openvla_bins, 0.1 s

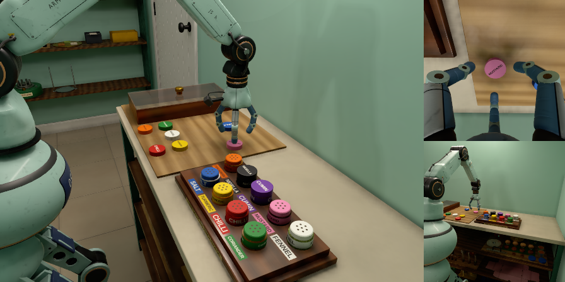R 71 -27 967, 0 88 47, 11 -47 88, 78, tips 0 -47 147, 40 23 146, -41 23 146. Base. Camera 494, 0 -88 -47

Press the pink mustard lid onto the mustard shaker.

128 128 128 128 128 128 140 128 128 128 128 128 128 128 128 128 128 128 128
